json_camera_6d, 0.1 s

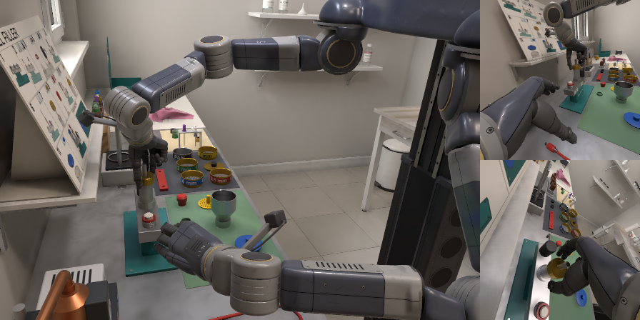R -235 39 930, -5 91 41, 9 -40 91, 57, tips 15 11 124, 23 82 126, 7 83 126, -10 40 63, -21 39 58. L -81 168 713, -10 40 91, 79 58 -17, 96, tips 15 12 123, 21 -106 124, 4 -106 125, -13 -107 122, -28 -104 102. Base. Camera 619, 5 -91 -40
{"right": {"position": [-0.235, 0.039, 0.930], "rotation": [-0.995, -0.079, 0.064, 0.091, -0.403, 0.911], "gripper": 0.057, "thumb": [0.015, 0.011, 0.124], "index": [0.023, 0.082, 0.126], "middle": [0.007, 0.083, 0.126], "ring": [-0.010, 0.040, 0.063], "little": [-0.021, 0.039, 0.058]}, "left": {"position": [-0.081, 0.168, 0.713], "rotation": [0.601, -0.705, 0.378, 0.794, 0.583, -0.174], "gripper": 0.096, "thumb": [0.015, 0.012, 0.123], "index": [0.021, -0.106, 0.124], "middle": [0.004, -0.106, 0.125], "ring": [-0.013, -0.107, 0.122], "little": [-0.028, -0.104, 0.102]}, "base": [0.000, 0.000, 0.000]}

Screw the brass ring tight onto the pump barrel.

{"right": {"position": [-0.235, 0.040, 0.931], "rotation": [-0.959, 0.072, -0.275, -0.281, -0.398, 0.874], "gripper": 0.056, "thumb": [0.015, 0.011, 0.124], "index": [0.023, 0.082, 0.126], "middle": [0.007, 0.083, 0.126], "ring": [-0.010, 0.040, 0.065], "little": [-0.021, 0.039, 0.060]}, "left": {"position": [-0.081, 0.168, 0.713], "rotation": [0.601, -0.705, 0.378, 0.793, 0.583, -0.174], "gripper": 0.096, "thumb": [0.015, 0.012, 0.123], "index": [0.021, -0.106, 0.124], "middle": [0.004, -0.106, 0.125], "ring": [-0.012, -0.107, 0.122], "little": [-0.028, -0.104, 0.102]}, "base": [0.000, 0.000, 0.000]}
